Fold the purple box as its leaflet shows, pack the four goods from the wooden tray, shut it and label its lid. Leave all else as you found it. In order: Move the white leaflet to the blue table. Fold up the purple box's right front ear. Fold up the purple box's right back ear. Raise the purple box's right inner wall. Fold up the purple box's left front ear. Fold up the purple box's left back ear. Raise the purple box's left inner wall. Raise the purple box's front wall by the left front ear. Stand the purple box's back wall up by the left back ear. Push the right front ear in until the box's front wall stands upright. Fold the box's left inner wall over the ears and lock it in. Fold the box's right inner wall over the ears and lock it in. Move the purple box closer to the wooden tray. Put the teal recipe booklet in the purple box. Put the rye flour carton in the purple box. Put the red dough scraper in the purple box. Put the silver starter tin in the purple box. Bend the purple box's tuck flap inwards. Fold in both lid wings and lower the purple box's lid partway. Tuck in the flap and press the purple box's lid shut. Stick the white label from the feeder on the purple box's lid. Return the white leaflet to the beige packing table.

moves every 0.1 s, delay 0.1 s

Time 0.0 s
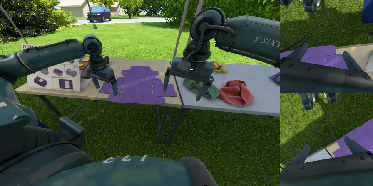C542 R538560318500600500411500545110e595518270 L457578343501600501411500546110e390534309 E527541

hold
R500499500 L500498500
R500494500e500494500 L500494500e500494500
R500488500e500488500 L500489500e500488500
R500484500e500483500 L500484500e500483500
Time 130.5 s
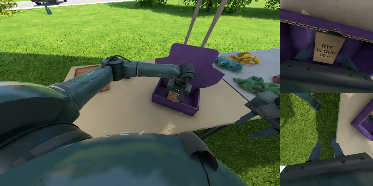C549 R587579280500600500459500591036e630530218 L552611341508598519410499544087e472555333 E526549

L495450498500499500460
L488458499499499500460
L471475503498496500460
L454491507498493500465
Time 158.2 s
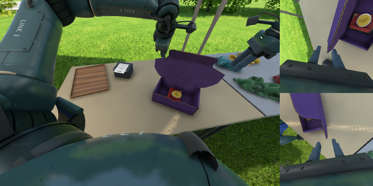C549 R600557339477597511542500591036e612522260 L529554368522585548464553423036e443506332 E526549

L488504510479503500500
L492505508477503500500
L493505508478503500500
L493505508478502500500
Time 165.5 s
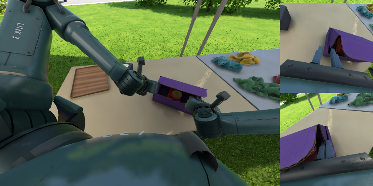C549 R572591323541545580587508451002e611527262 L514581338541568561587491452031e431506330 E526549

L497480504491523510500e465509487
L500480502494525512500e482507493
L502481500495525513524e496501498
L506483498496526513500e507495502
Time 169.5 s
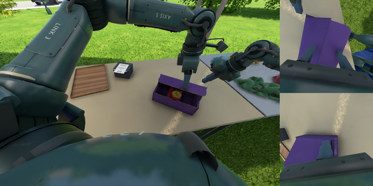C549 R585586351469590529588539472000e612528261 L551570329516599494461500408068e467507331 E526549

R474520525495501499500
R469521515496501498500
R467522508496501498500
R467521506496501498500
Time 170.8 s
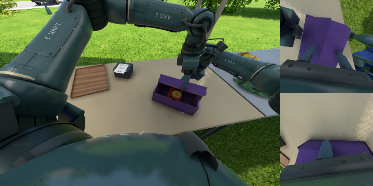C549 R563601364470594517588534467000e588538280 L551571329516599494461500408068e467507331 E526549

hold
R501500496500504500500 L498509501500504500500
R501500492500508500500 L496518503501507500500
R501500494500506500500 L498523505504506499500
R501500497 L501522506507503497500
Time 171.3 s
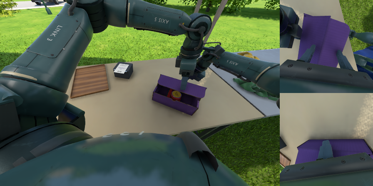C549 R564601362471594519586534461000e592537278 L550574329516599493456501410069e467509332 E526549

L503521508508501496500
L504518510508500496500
L506516513503500498500
L506514514498500501500
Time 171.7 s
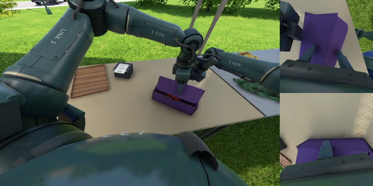C549 R564601362472594520585534460000e593536278 L551583332520598503454512412069e466512333 E526549

L503514508502500500500
L499514500508500497500
R499500500500500500500 L496515495510500495497
L496514493508500495509
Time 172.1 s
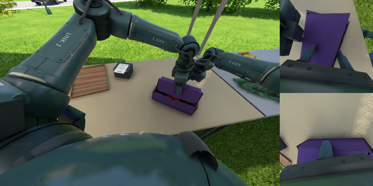C549 R564601362472594520585534460000e593536278 L552588335522597506454516412069e468514333 E526549

L497509494504500498500e500494498
R500500500
hold
hold
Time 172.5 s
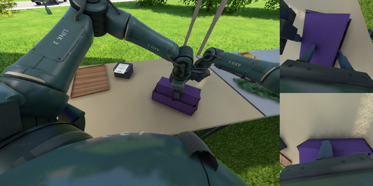C549 R564601362472594520585534460000e593536278 L551592333527595515455526414069e467511333 E526549

hold
hold
L498502497498500501520
L497502496498501501500
L497501497498502501500
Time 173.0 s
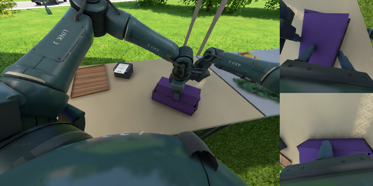C549 R564601362472594520585534460000e593536278 L551592332526595514455525414079e467512333 E526549

L497500498497502501500
L497500498
L497501497498501501506
L496504494493501504500
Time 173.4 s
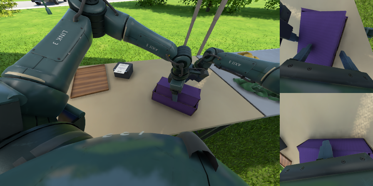C549 R564601362472594520585534460000e593536278 L549593331525596510452522415094e465512333 E526549

L496507493489500506500
L496510493488500507500
L497511494488500507500
L498511495
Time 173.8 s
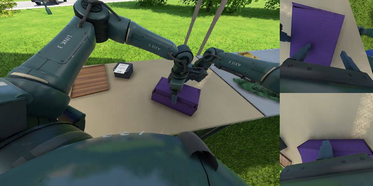C549 R564601362472594520585534460000e593536278 L548595329518598496451505413096e466516334 E526549

L498510497497500502500
hold
hold
hold
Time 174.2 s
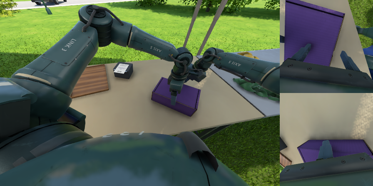C549 R564601362472594520585534460000e593536278 L548597328515599492451501413096e467520335 E526549

R503495501500503500500 L492483502501499500497
R508489501500505500500 L483465507504498499500
R514480497 L475461519513496497497
R518473492 L469468530520493497500e465465491
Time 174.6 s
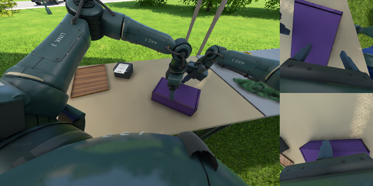C549 R566598362473594521583534456000e594535277 L543588331517599498453507412090e462515334 E526549

R519473489499499500500 L464475533521492496497e463469489
R516477487499498499500 L460481531520492496500
R511484487498495496500 L456490528517494497497
R507490487497491494500 L453497524513495498500
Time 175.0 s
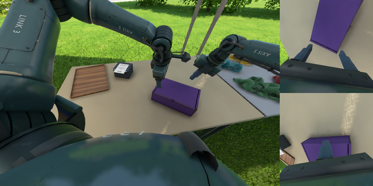C549 R574587357474594520584533458000e600528272 L526578345521593531464537414084e445502330 E526549

R505494487497489493500 L450502523511496498497e450513494
R505495487497489493500e500488498 L449505522511496498500e446527494
R504494486497489493500 L449506521512495498497e445534492
R503494485497489493500 L449505521512495499500e445536486
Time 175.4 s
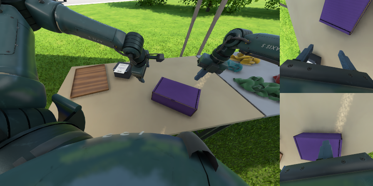C549 R576584351481598512593521471000e601523271 L504578355523585548471553420078e423507327 E526549

R504495485497490493500 L449504521511496499497e447540479
R505495486497490493500 L448504522511496498500e448539471
R505494486497489493500 L448505522512495498497e453533466
R504495485496489494500 L448505521512495498500e459534462
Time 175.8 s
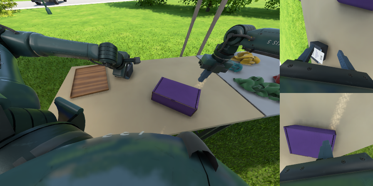C549 R578581344491599506598510486000e602519269 L481580365522574564478567429072e399524318 E526549

R504495485496490494500 L448504520511496499497
R504495487497490494500 L451503519511496499500
R503496492499494496500 L471502511507497499497
L491501503
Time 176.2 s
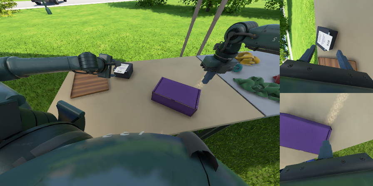C549 R580579338499600500600501501000e603515267 L460582373519562576484579440066e383537300 E526549

L500500501500500500497
R500500500499500500500
R499500500 L500500500500500500497
hold
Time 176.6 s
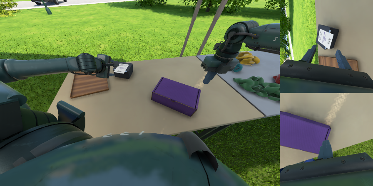C549 R580579338500600500600500501000e603515267 L460582374519561577485579441060e382538298 E526549

L501502501
L503508510
L505515520
L506518524
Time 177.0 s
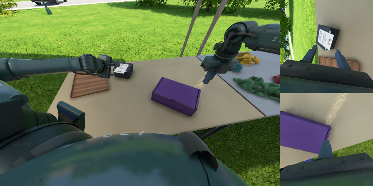C549 R580579338500600500600500501000e603515267 L461584377519561577484579441060e383538300 E526549

L506516522500500500497
L504510512500500500497
hold
hold
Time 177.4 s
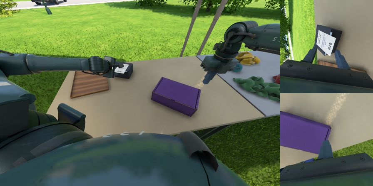C549 R580579338500600500600500501000e602515267 L463590384519561576484579441057e388535308 E526549

L499499500
hold
hold
hold
L502505506
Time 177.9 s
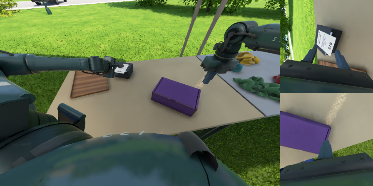C549 R580579338500600500600500501000e602515267 L463590384519561576484579441057e388536308 E526549

L504510513
L504513515
L503511514
L502506508
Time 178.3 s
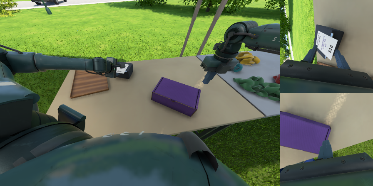C549 R580579338500600500600500501000e602515267 L464594389519561576484579441057e391535311 E526549

L501502502
hold
L500500500500500500460
L500500500500500500460
L500500500500500500460
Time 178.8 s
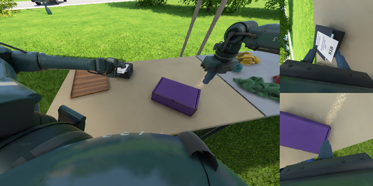C549 R580579338500600500600500501000e602515267 L464595391519561577485579441054e392535313 E526549

L500500500500500500460
L500499501500500500463
hold
hold
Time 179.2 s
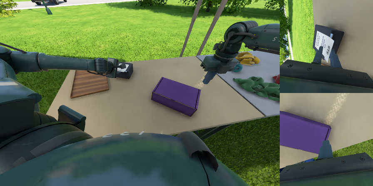C549 R580579338500600500600500501000e603515267 L464595390519562576484579440019e392535313 E526549

L501502504
hold
hold
hold
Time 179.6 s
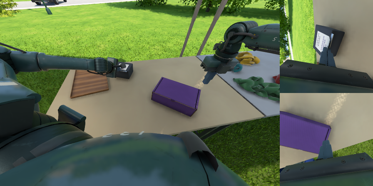C549 R580579338500600500600500501000e603515267 L464595390519562576485579440000e392535313 E526549

hold
L501500503
L501491503
L501479503
L501468502
L500464500
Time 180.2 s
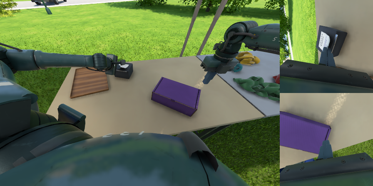C549 R580579338500600500600500501000e602515267 L465588391519562576484579440000e391534312 E526549

L500461499
L500462498
L500476499
hold
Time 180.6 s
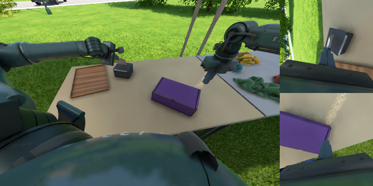C549 R580579338500600500600500501000e602515267 L464572390519562576484579440000e389533309 E526549

hold
L500500500
L503500498
L521499488500502499500
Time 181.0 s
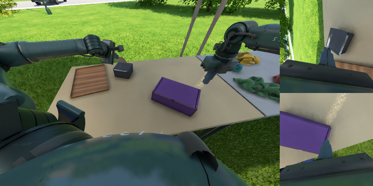C549 R580579338500600500600500501000e603515267 L465572390519562576484579440000e389532309 E526549

L540499476500505500500
L549499471500506500500e521487521
L550500471500506500500
L549499472500506500500
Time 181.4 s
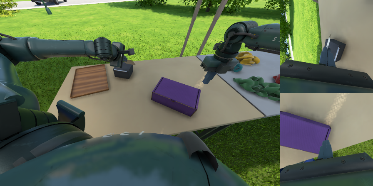C549 R580579338500600500600500501000e602515267 L482571380525562575480579442000e395529315 E526549

L549499471500507500500
L550499470500507500500e538488524
L549499471500506500500e543487523
L549499471500506500500e544489521
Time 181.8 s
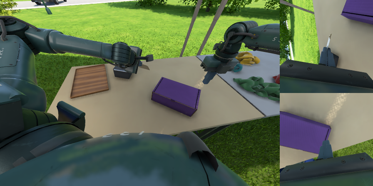C549 R580579338500600500600500501000e603515267 L503571367532561572475579444000e409524326 E526549

L549499471500506500500e546490518
L548500472500506500500e548492515
L547501472500505500500e549494512
L544502474e550496509
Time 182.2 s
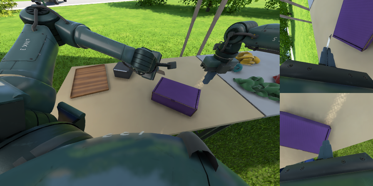C549 R580579338500600500600500501000e602515267 L525571354538561569470579447000e430520334 E526549

L540503476e549498505
L539503478e547500502
L539504477e547501499
L539504477e546502496
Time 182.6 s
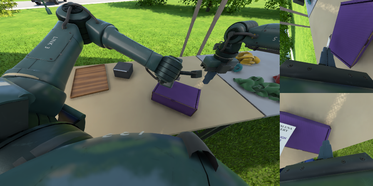C549 R580579338500600500600500501000e602515267 L543572343538561569469579447000e453519336 E526549

L536504479e541503494
L522503487e525502495
hold
L500499500
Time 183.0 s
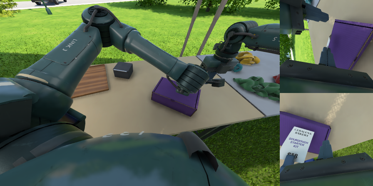C549 R580579338500600500600500501000e602515267 L555574336538561569469579447000e470520334 E526549

L500499500499501499500
hold
L499501500500500500500
hold
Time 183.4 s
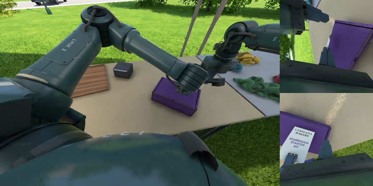C549 R580579338500600500600500501000e602515267 L555573336539562568470579447000e470520334 E526549

L500501500
L502506500
L503513499500499500500
L502515499
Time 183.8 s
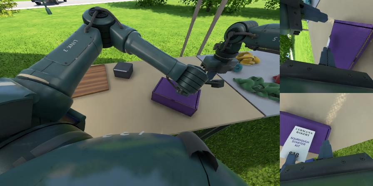C549 R580579338500600500600500501000e603515267 L555576335539561569470579446000e471522334 E526549

L500514499500499500500
L497514496
L496516493
L495518491
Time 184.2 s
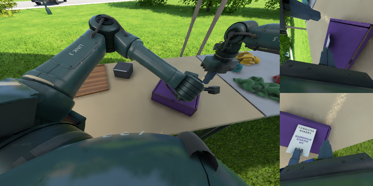C549 R580579338500600500600500501000e602515267 L555582334538561569470579446000e473524334 E526549

L495518492
L496516494
L497514495
L498513495
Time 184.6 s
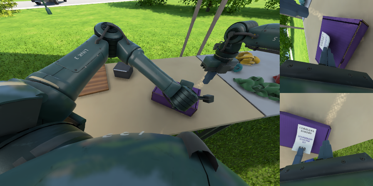C549 R580579338500600500600500501000e602515267 L553589331538561569470579446000e474529334 E526549

L499511496
L499507498
hold
hold
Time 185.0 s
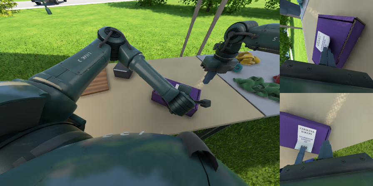C549 R580579338500600500600500501000e602515267 L552593330538561569470579446000e475532334 E526549

R483509509
R467518518
R460522521
R464522519
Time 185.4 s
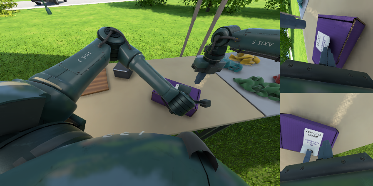C549 R571584343500600499600500501000e598517272 L552593330538561569470579446000e475532334 E526549

R475525512501500500500 L500500500
R486527506
R495522501
R498514500
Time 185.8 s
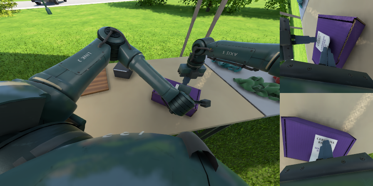C549 R561595348500600500600500501000e589524279 L552593330538561569470579446000e475532334 E526549

R500507500
hold
hold
hold
